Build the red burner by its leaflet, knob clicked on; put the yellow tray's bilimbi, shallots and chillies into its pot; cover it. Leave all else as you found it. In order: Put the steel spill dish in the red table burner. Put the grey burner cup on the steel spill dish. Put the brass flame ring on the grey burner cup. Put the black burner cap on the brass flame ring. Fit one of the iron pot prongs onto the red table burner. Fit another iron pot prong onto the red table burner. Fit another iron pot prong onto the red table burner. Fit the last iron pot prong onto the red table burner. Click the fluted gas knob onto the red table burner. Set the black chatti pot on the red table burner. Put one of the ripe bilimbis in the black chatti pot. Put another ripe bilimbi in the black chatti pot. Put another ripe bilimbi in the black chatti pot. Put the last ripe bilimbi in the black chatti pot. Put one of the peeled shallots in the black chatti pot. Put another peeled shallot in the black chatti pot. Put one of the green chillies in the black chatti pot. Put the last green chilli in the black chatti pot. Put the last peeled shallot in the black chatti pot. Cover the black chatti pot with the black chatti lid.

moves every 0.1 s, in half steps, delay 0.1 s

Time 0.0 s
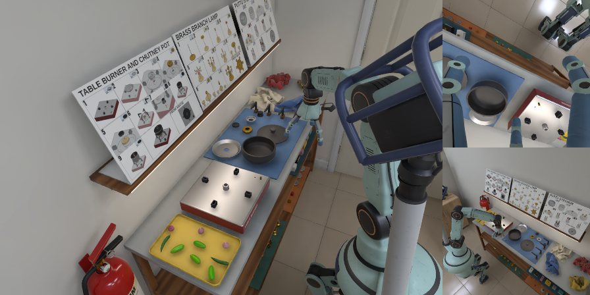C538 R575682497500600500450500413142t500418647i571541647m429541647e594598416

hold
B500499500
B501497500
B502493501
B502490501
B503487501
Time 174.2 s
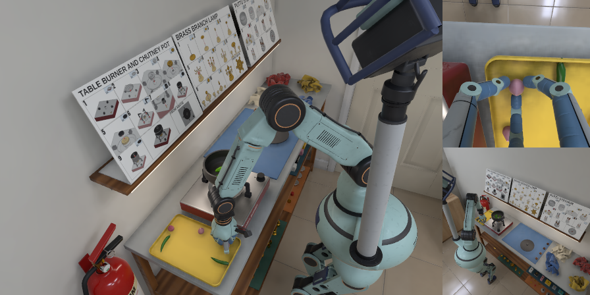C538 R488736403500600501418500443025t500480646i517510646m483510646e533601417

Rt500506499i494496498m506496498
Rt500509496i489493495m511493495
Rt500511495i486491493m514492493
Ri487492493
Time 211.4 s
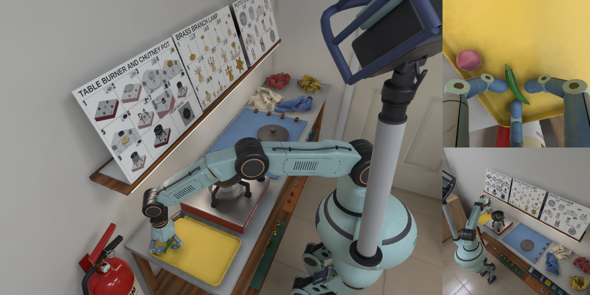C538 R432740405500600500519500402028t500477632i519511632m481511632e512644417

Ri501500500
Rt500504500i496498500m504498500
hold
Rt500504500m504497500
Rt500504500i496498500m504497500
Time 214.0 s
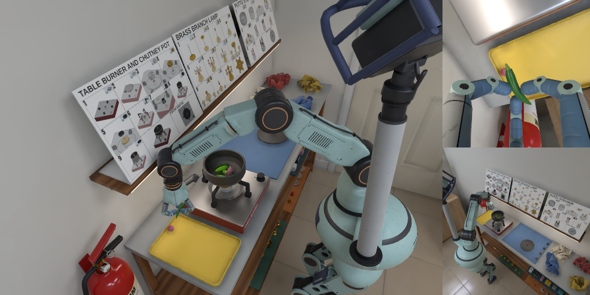C538 R448705421496600506519507402015t500484632i514508632m488507631e529605425

R554420556500500488500m505499497
R556426556502500490500
R559434559
R566456565503500495500
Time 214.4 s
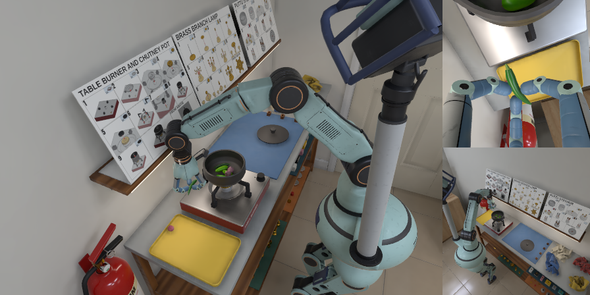C538 R460688433502600506520506402014t500485631i514508632m488506631e539594431

R573480572505502495500
R574494576507502495500
R578498579507500495500
R577500575505500495500
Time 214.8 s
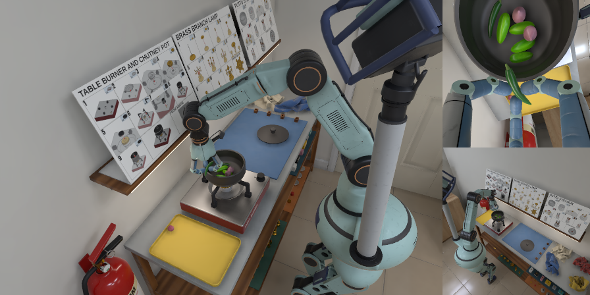C538 R476682449505599510519508402014t500485631i514508632m488506631e552584435

R573506570505500495500
R553534552
R530560531
R512562513502500498500
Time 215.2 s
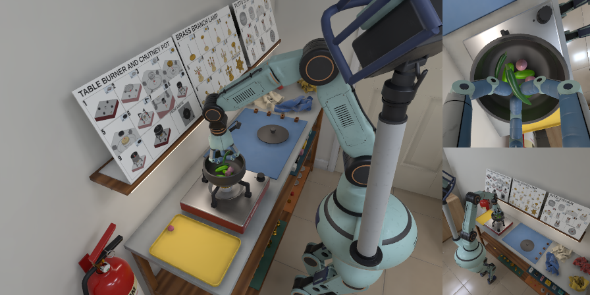C538 R491685464507599512520511403014t500485631i514508632m488506631e560580439

R504548503t500502499i494496496m504500498
R500526498t500501500i498499499m501500500
Rt500499500i501501500m499501500
Rt500497500i503502500m497502500
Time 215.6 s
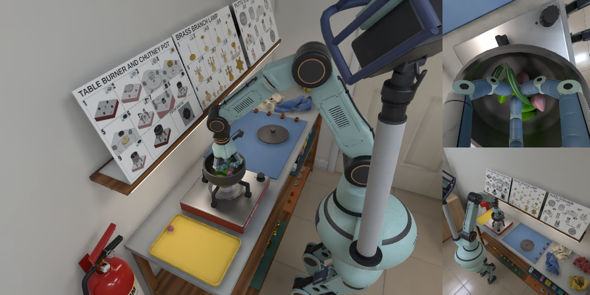C538 R492695465508599513520512403015t500485631i514508632m488506631e556583441

Rt500494500i505503500m495503500
Rt500493500i505503500m493504500
Rt500495501m494503501
hold
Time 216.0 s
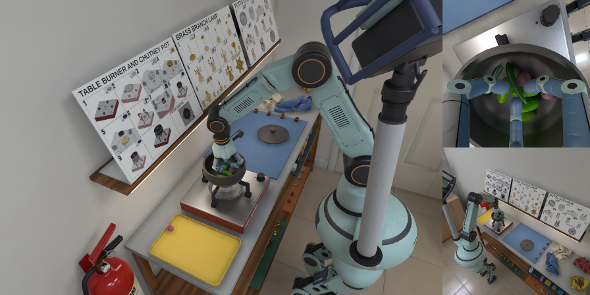C538 R492695465507599513520512403024t500479632i518510632m484509631e556583441

Ri501501500m498501501
hold
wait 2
R500476500m500501500
R498452500
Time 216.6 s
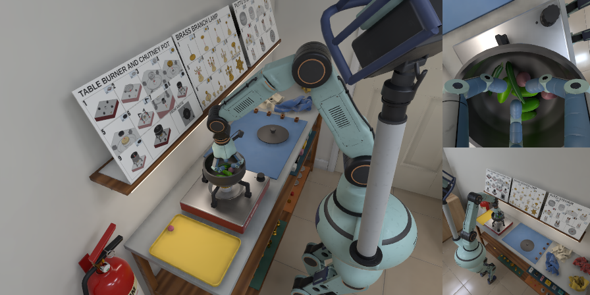C538 R492695465507599513520512403031t500477633i520512632m480511632e556583441

R491438494
R480440486500502502500
R458460467499504506500
R435482450498504508500
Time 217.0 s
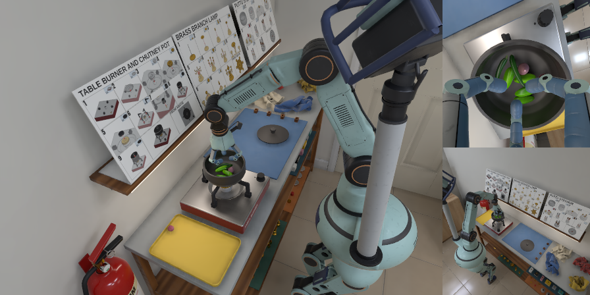C538 R491685464507599513520512403031t500477633i520512632m480512632e560580439

R422496441498504510500
R419500438498504512500
R421500439498506512500
R421504439498506512500
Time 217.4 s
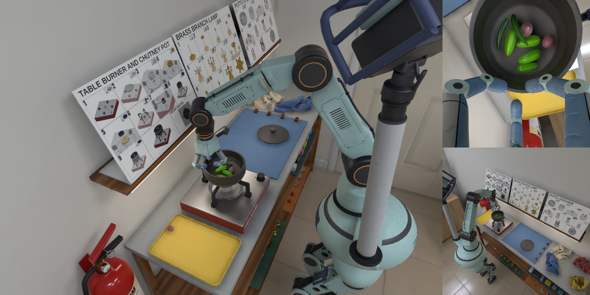C538 R474681452500599512515512402031t500477633i520512632m480512632e553583436

R424520442498504512500
R430540445498504512500
R438562453498504510500
R447576461498504508500
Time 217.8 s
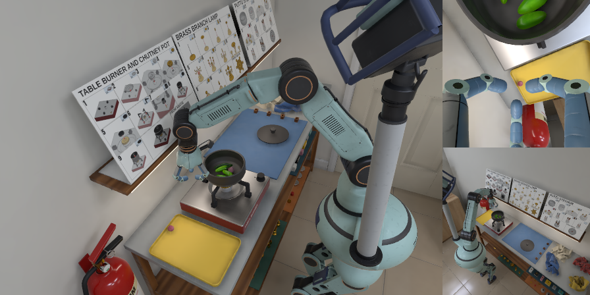C538 R458685439493599511510512401031t500477633i520512632m480512632e543591431

R452582466498502508500
R454584464498502510500
R454582464500502510500
R454582464500502510500
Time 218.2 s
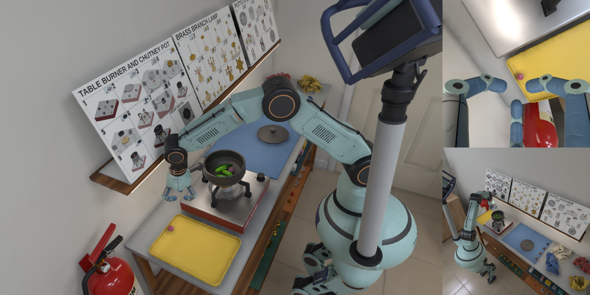C538 R446702430488599510507511401031t500477633i520512632m480512632e531602428

R458580467500502510500
R461574472500502510500
R469552479499502506500
R482532486496502499500
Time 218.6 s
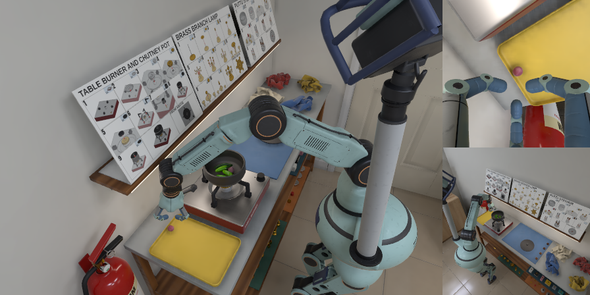C538 R437719422482598511505512401031t500477633i520512632m480512632e523614424

R493516494
hold
hold
hold
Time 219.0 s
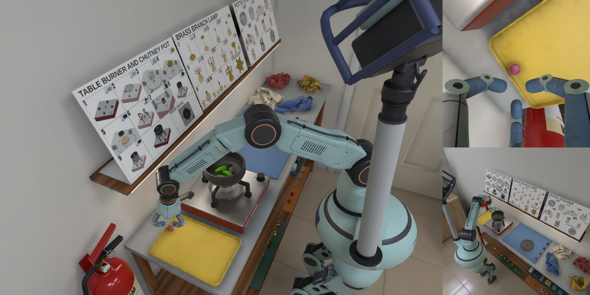C538 R434723420483598509504510401031t500477633i520512632m480512632e520619423

R499512506
R498526512499500496500
R495534513496500491500
R495536513492500488500
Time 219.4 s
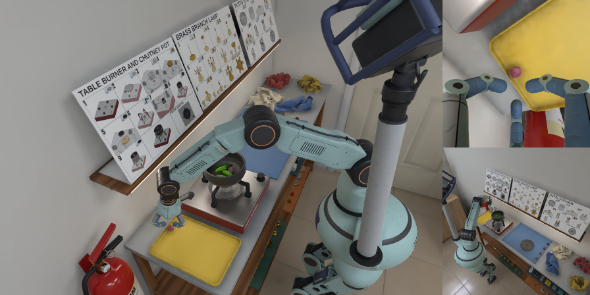C538 R434726422484598509504510401031t500477633i520512632m480512632e519621424

R498534510491500486500
R499532506491500484500
R498530502493500486500
R498526500494500489500
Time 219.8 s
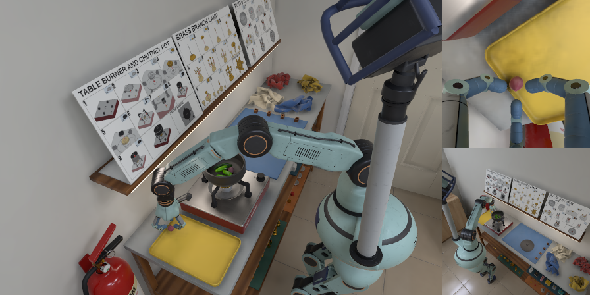C538 R434733424494600503505503400031t500477633i520512632m480512632e515632426

R500514500
hold
hold
Rt500505500i496498500m504497500
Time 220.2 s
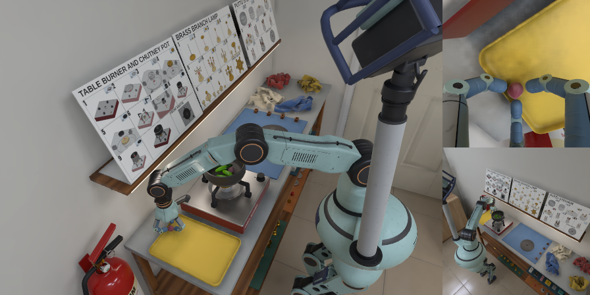C538 R434737424499600500505500400031t500477633i520512632m480512632e513638427

hold
Ri496498500m504497500
Rt500504500i496497500m504498500
Ri496497500m504498500
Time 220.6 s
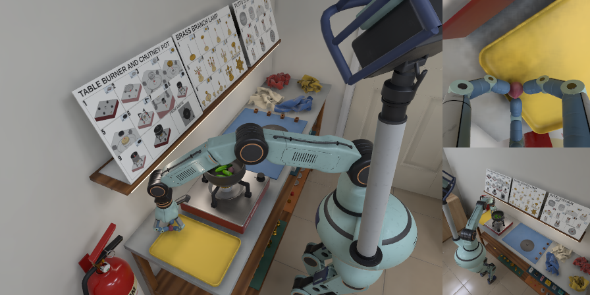C538 R434737424499600500505500400023t500481632i517510632m483509633e513638427

Rt500504500i496498500
Rt500500499i498499499m502499499
Rt500502498i496498497m505497497
Rt500504497i493496495m507496495
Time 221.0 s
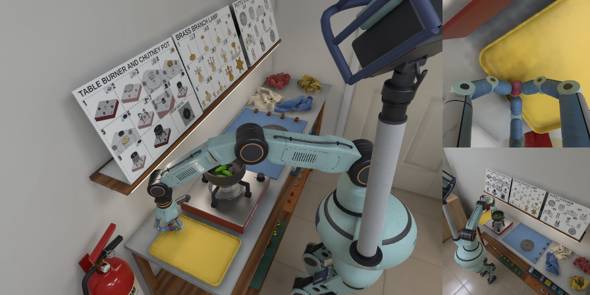C538 R434737424499600500505500400017t500484633i514508633m486508633e513638427

Rm508496495
R502502500t500502499i496498498m505498497
R507504497i498499499m502499499
R511504494i499499500
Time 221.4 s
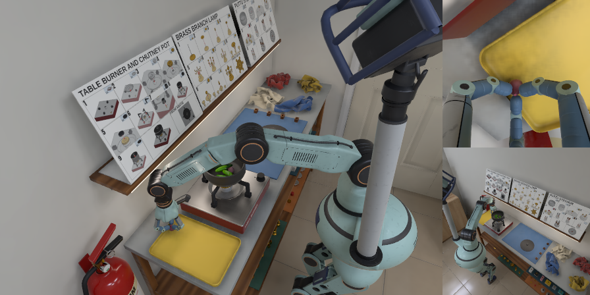C538 R434736424499600500505500400012t500485631i511507631m488507631e513637427

R518504489
R523504488
R518502489
R511502494t500501500m501500500
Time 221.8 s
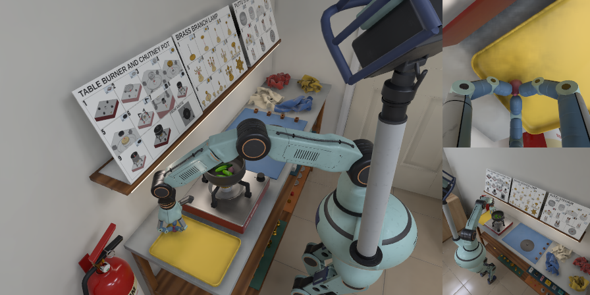C538 R437736422499600500505500400012t500485631i511506631m488506631e514633426

R505504497t500500499i500500499m500499500
Rt500498500i502501500m498501500
Rt500495500i504503500m496502500
Rt500491501i508505501m492505501
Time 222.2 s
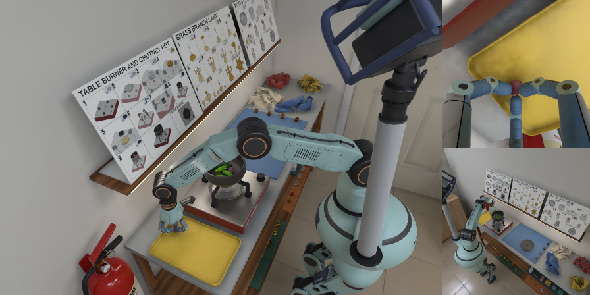C538 R438737421499600500505500400014t500483631i512507630m487507631e515632426

Rt500493501i508505501m492505501
R500498500i506503502
Ri503502501m497502501
hold
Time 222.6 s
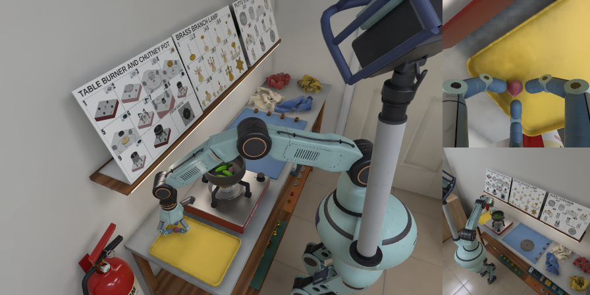C538 R438737421499600500505500400032t500476632i520511632m479511632e515632426

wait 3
R500506500
R500514498
R498516498
R498514500
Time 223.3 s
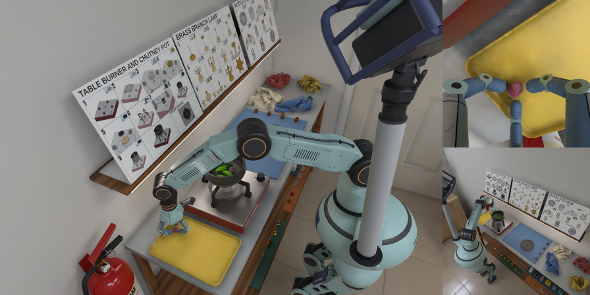C538 R438738421499600500505500400033t500475632i521512632m479512632e514633426

R500510500
hold
hold
Rt500506500i495497500m505498500
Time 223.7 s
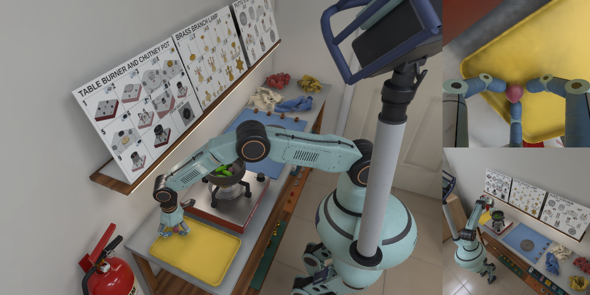C538 R438740421499600500505500400033t500475632i521512632m479512632e514634426

Ri492495500m509495500
Rt500505500i496498500m504498500
Rt500504500i496498500m504497500
Rt500501499i497499498m502499498
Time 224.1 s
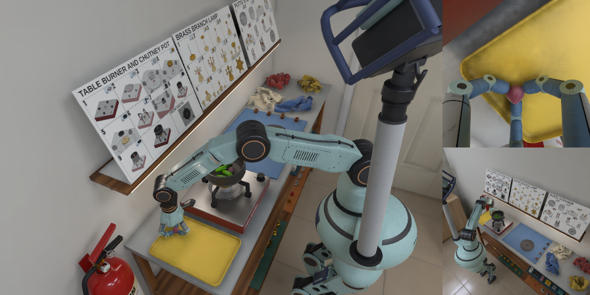C538 R438740421499600500505500400023t500480633i516509633m484509633e514634426

R500500500t500503497i494496495m506496495
Rt500505496i491495493m509495493
hold
Ri493496496m508496496
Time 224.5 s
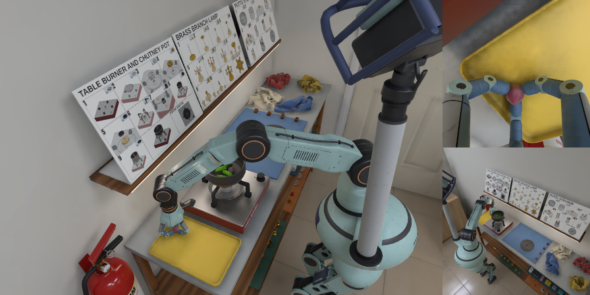C538 R438740421499600500505500400020t500481632i515509631m484509631e514634426

hold
hold
R500474500503500505500
R502446500506500511500
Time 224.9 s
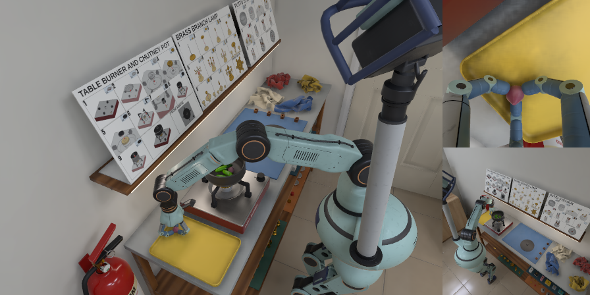C538 R438739421499600501505501400020t500481632i515508631m485509632e514634426

R509426504509500516500
R518414512509500516500
R526410522506500509500
R535408530
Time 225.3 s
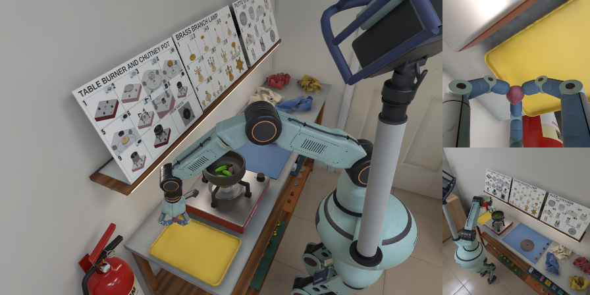C538 R441722423488599506504507400020t500481632i515508631m485509632e521618425

R540408535499500496500
R540408535496500491500
R540406535494500489500
R539406537494500489500
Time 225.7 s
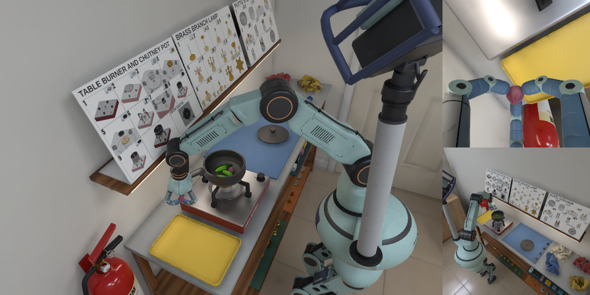C538 R448705429489599506505506400020t500481632i515508631m485509632e531602429

R541412537496500491500
R545420542496500491500
R557440549496500489500
R568464559496500489500
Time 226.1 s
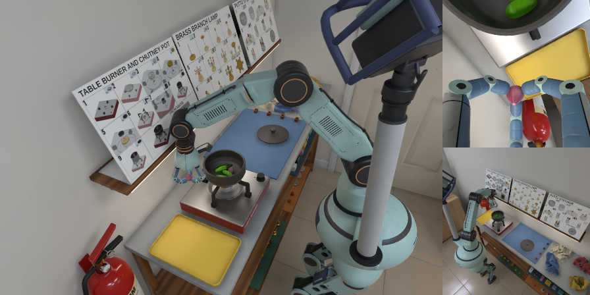C538 R459684439496600502505502400020t500481632i515508631m485509632e542592433

R575484564
R580496569
R582502570
R577508565
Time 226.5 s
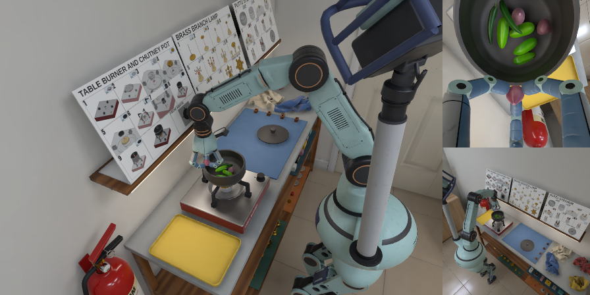C538 R476681454499600500505500400020t500481632i515508631m485509632e553584438

R558534547
R535558528
R514560513
R503546505500500498500t500504498i495497498m505496497
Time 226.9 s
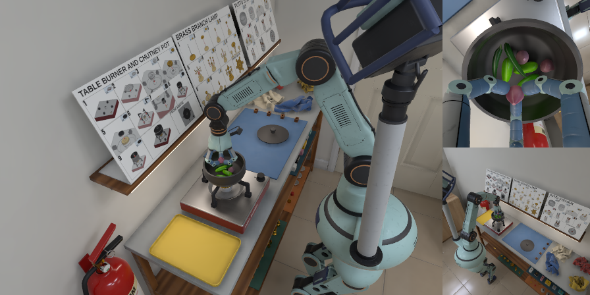C538 R487690463500600500505500400020t500481632i515508631m485509632e559581442

R500524500t500501499i498499499m502499499
R500508500t500499500i501500500m499501500
Rt500497500i503502500m497502500
Rt500495500i504503500m496502500
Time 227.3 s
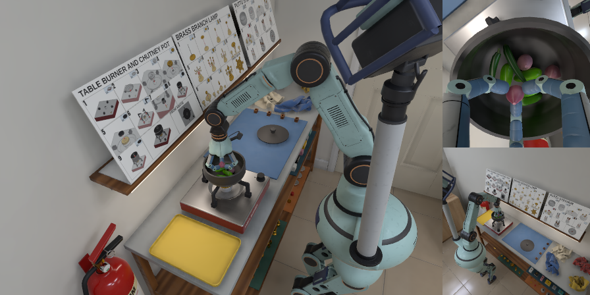C538 R487694463500600500505500400022t500480632i516509632m484509632e556583443

Rt500493501i506504500m494504500
Rt500496500m495503500
hold
Ri501501501
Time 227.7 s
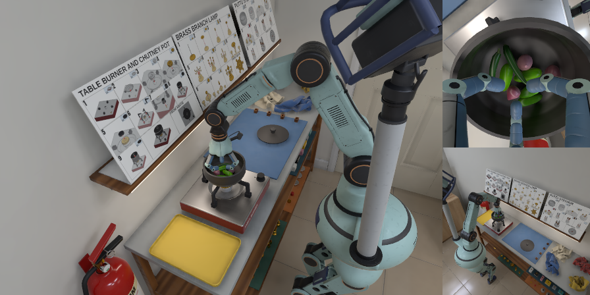C538 R487694463500600500505500400036t500474632i522512632m478513632e556583443

Rm500500501
Rt500500501
hold
hold
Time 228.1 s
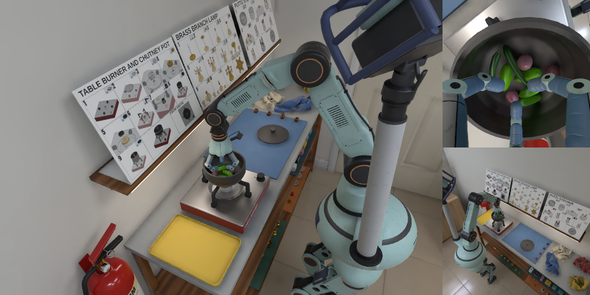C538 R487694463500600500505500400037t500474632i523513633m477513633e556583443

R500476500
R502452502
R512446519
R526454540500502500500i501500500m499500500
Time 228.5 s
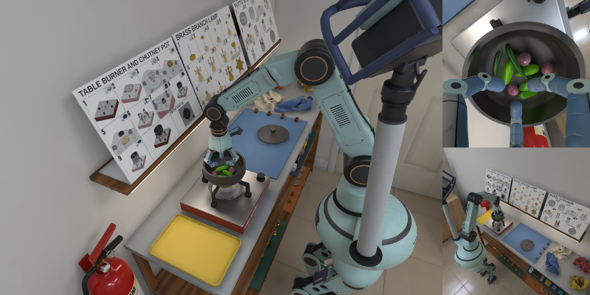C538 R487687464500600500505500400037t500474633i523513633m477513633e558581442

R540472563500504500500
R551492582500504500500t500499500i501501500m499501500
R555500589500504498500
R556502587500504498500i501501500m499501500
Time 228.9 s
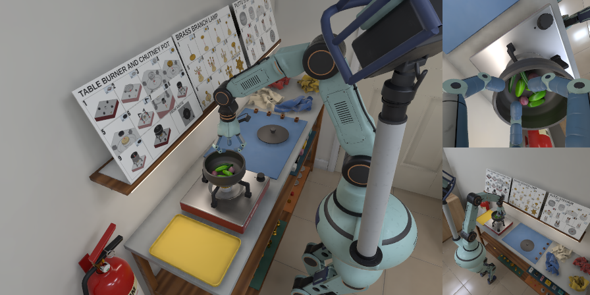C538 R497682479500600500502500400038t500473633i524514633m477513633e565579444

R554506585500504500500t500499500
R554512587502504500500
R554524587502504498500
R551534582500504498500t500499500
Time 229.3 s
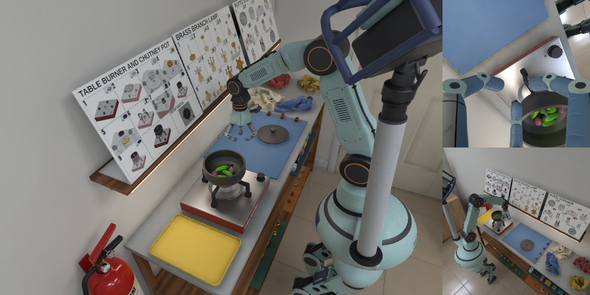C538 R508684498500600500499500400040t500472633i524514633m476514633e568579450

R549540579500504500500
R549542579502504500500
R551544580
R551544580502504498500i501500500m499500500
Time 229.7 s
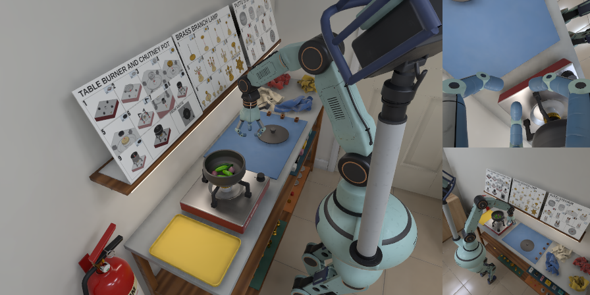C538 R519693516500600499497499400041t500471633i524514633m476514633e567583460

R551544580
R549544579502504500500
R551544580502504500500
R551542578502504500500t500499500
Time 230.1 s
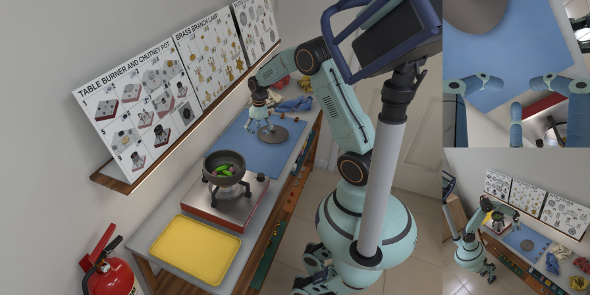C538 R530703533500600499494499400042t500471633i525514633m475514633e567589472

R549542577502504500500
R549544579502504498500
R549544579500504498500
R551544580500504500500i501501500m499501500
